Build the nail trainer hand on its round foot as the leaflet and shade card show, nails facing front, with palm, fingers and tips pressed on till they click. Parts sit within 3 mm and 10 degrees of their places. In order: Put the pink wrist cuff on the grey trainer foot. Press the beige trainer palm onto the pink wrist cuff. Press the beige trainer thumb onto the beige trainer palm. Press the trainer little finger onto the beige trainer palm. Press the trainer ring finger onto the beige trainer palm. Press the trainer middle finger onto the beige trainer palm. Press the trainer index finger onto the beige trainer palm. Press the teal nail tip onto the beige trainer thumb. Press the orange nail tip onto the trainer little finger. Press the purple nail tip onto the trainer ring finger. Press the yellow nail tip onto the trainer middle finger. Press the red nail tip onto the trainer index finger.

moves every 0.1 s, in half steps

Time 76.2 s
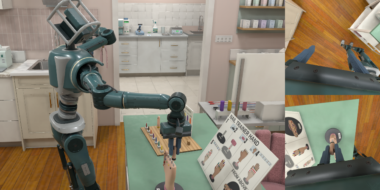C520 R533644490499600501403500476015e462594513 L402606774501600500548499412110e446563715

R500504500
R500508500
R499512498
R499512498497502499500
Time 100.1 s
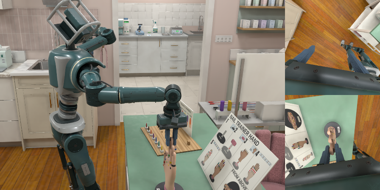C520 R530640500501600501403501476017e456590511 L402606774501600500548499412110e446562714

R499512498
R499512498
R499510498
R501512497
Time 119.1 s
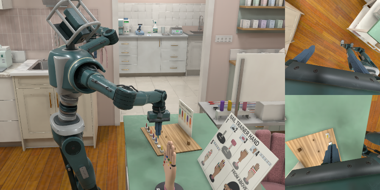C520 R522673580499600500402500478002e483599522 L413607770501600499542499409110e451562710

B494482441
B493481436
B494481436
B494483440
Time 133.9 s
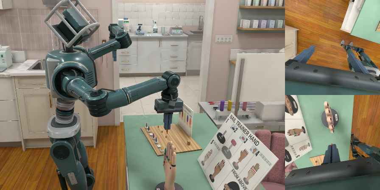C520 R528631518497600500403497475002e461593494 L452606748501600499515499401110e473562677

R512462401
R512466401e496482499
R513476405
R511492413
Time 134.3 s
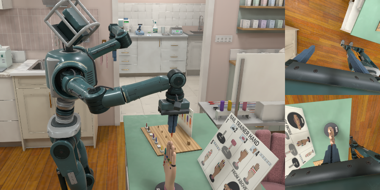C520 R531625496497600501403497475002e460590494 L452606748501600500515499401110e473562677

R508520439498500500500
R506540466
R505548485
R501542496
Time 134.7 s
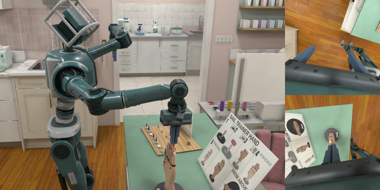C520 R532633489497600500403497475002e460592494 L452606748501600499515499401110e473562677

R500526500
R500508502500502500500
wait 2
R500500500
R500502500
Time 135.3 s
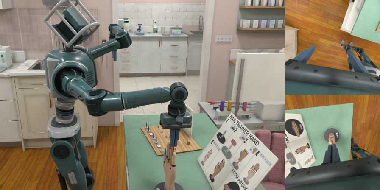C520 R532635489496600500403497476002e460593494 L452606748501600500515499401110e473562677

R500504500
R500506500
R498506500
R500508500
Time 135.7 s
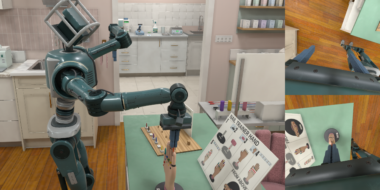C520 R532636489496600500403496476002e460593493 L452606748501600500515499401110e473562677

R500510500
R500512502
R500512500
R500512500
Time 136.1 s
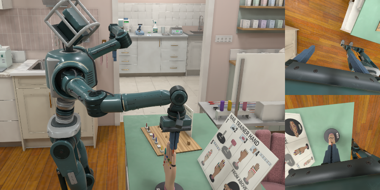C520 R532639490496600500403497476002e459594493 L452606748501600500515499401110e473562677

R500510500
R502510500
R501510498
R501512498
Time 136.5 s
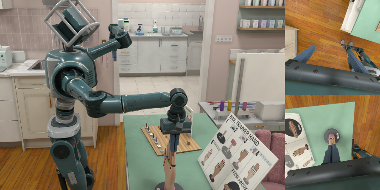C520 R532640489496600500403497476002e459594493 L452606748501600500515499401110e473562677

R500514498
R500518500
R500520500
R500520500
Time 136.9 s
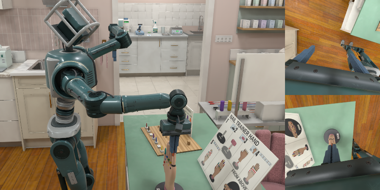C520 R532642489497600500403497476002e459595493 L452606748501600499515499401110e473562677

hold
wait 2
R500506500
R500502500500498502515
hold
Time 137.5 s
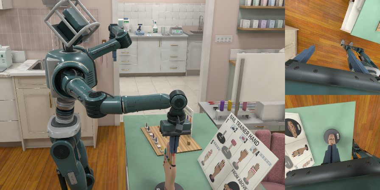C520 R532643489496600500403496476006e459595493 L452606748501600499515499401110e473562677

R500500500500500500500
hold
hold
hold
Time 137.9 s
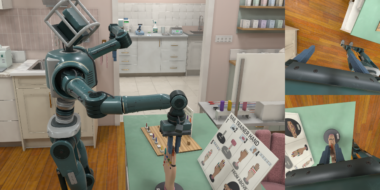C520 R532643489496600500403496476017e459595493 L452606748501600500515499401110e473562677

R500482500
R499462502
R498448509
R498444517500500500505
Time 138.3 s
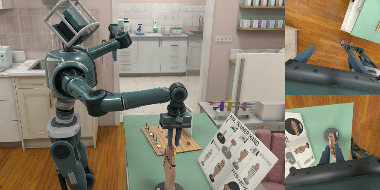C520 R531634491497600500403497476017e460593493 L452606748501600500515499401110e473562677

R496462538
R492486563
R491510584
R490526597
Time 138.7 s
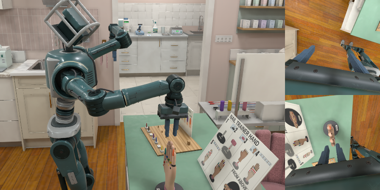C520 R530632506497600499403497476022e459593493 L452606748501600500515499401110e473562677

R488534599502498500500
R488538599e507504503
R490538597
R490538599501500498500
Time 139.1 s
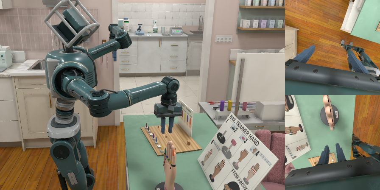C520 R527640528497600500403497475022e461594495 L452606748501600500515499401110e473562677

R490540599
R490538597500498500500
R488536599
R488536599
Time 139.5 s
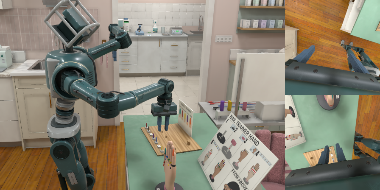C520 R525649550498600500403498474022e469598500 L452606748501600500515499401110e473562677

R488536599501500498500
R488536599501498498500
R488538599
R490540599
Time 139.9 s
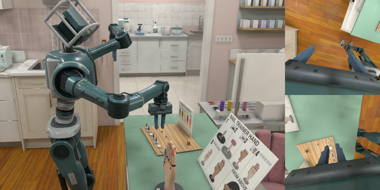C520 R523657572499600500404499473022e478602510 L452606748501600500515499401110e473562677

R490540597e540520558
R490542597e540518565
R490540597501498498500
R488538597
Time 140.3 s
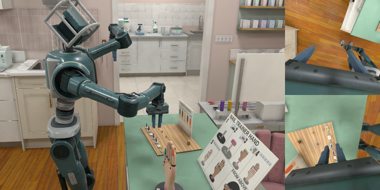C520 R520666593499600500404499473022e487607524 L452606748501600500515499401110e473562677

R488538597
R489538595
R492548580
R493558559501498498500
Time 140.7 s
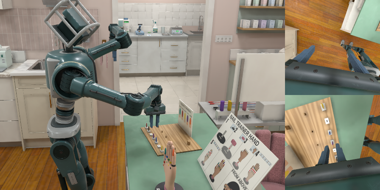C520 R518676612499600500404499472022e492613541 L452606748501600500515499401110e473562677

R497554530
R498542509
R500524500
hold
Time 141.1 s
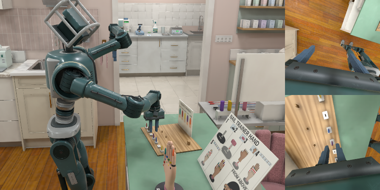C520 R518684615500600501404500472022e491617545 L452606747501600500515499401110e473562677

hold
hold
R500512500
R500524500
R500530502
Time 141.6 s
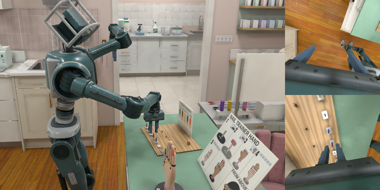C520 R518686615500600501404500472022e491619545 L452606748501600500515499401110e473562677

R500526502
R500516500
R500506498500502500500
R500500500
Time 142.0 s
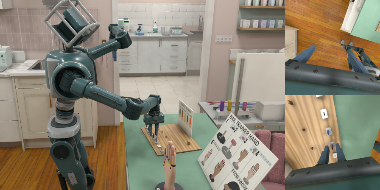C520 R518690615500600501404500472022e491620546 L452606748501600500515499401110e473562677

R500500500500500500478
hold
hold
hold
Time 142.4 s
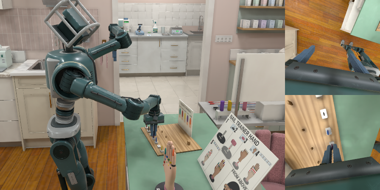C520 R518690615500600501404500472003e491620546 L452606748501600500515499401110e473562677

hold
hold
hold
hold
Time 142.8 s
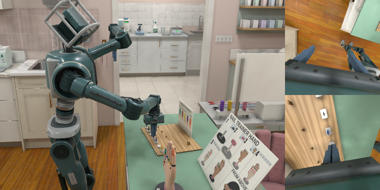C520 R518690615500600501404500472002e491620546 L452606748501600500515499401110e473562677

R500480500
R501458498
R502440483
R504432462
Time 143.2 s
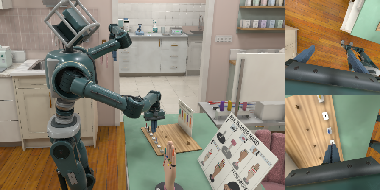C520 R518682613500600501404501472002e491617543 L452606748501600499515499401110e473562677

R507436433499500502500
R510446409499502502500
R512454401
R511454399
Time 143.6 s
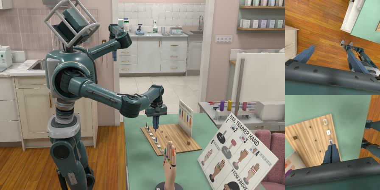C520 R520669595500600501404500473002e488610527 L452606748501600499515499401110e473562677

R509454399499500502500
R512450401
R512450401499502502500
R511452399
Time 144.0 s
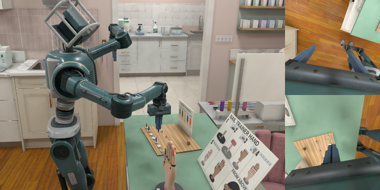C520 R522660576499600500404499473002e480603512 L452606748501600499515499401110e473562677

R511456399
R511456399
R511456399500502502500
R511456397
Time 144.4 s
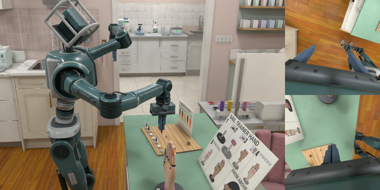C520 R525648551498600501403498474002e470598501 L452606748501600499515499401110e473562677

R511456399
R512452401498500500500
R510450403499502502500
R510448403
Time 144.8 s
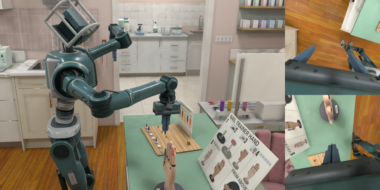C520 R527638529497600501403497475002e462595495 L452606748501600499515499401110e473562677

R510448403
R508448404
R509450406498502500500e496480499
R510460409e502480501
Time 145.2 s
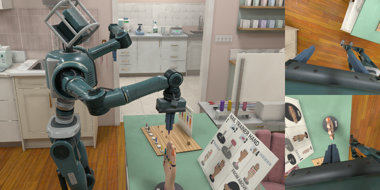C520 R529626507497600501403497476002e460591494 L452606748501600500515499401110e473562677

R507484426
R507510449498500500500
R504530472
R502536491
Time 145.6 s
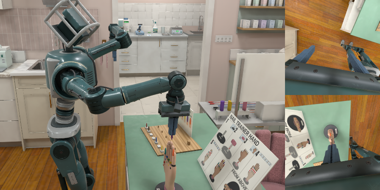C520 R530627495496600500403496476002e460591494 L452606748501600500515499401110e473562677

R500524498
hold
hold
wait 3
R502500501
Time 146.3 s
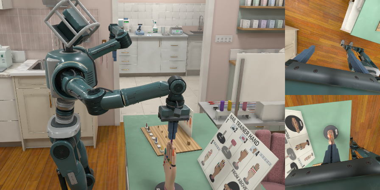C520 R530630495496600500403496476002e459592493 L452606748501600500515499401110e473562677

hold
hold
hold
R500502500
R500504500
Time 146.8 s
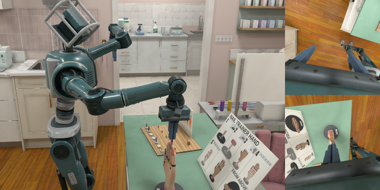C520 R531630495496600500403496476002e459592493 L452606748501600500515499401110e473562677

R500508500
R500510500
R500510500
R500510500
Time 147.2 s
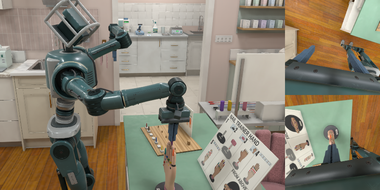C520 R531632495496600500403496476002e459592493 L452606748501600500515499401110e473562677

R500510500
R500512500
R502516500
R502512500
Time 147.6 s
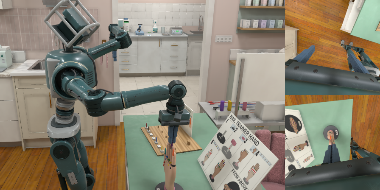C520 R531635495496600500403496476002e459593493 L452606747501600500515499401110e473562677

R500510500
R501512498
R501512498
R502512500
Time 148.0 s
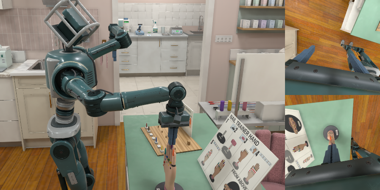C520 R531636495496600500403496476002e459593493 L452606748501600499515499401110e473562677

R502516500
R502520500
R500520500
R500514500
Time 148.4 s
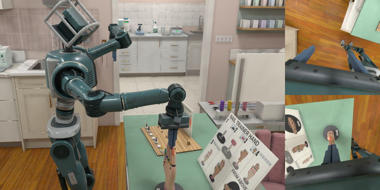C520 R530638495497600500403497476002e458594493 L452606748501600499515499401110e473562677

hold
hold
R502506500
R502502500500500502515
hold
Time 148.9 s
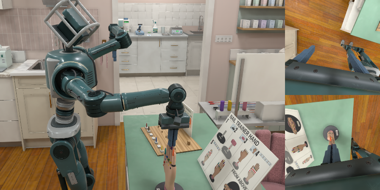C520 R531638495496600500403496476008e459594493 L452606748501600500515499401110e473562677

R500500500
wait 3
R500500500
R500498500
R500482500
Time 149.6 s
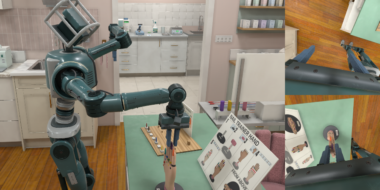C520 R531638495496600500403496476017e459594493 L452606748501600500515499401110e473562677

R500464502
R500454508
R500454516500500500505
R500476535
